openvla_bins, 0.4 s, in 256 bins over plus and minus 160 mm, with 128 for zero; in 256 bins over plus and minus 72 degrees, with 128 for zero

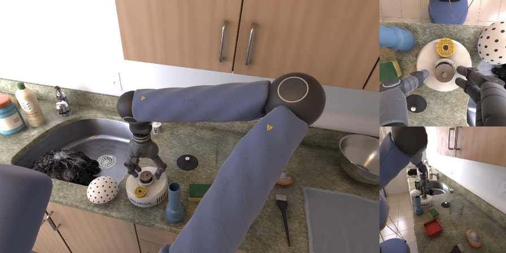R -169 183 935, -2 79 61, -96 -18 19, 61, tips 0 -43 176, 15 41 178, -15 41 178. Camera 1748, 2 -79 -62

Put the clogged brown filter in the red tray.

128 132 130 128 128 128 103 128 128 128 128 128 128 128 128 128
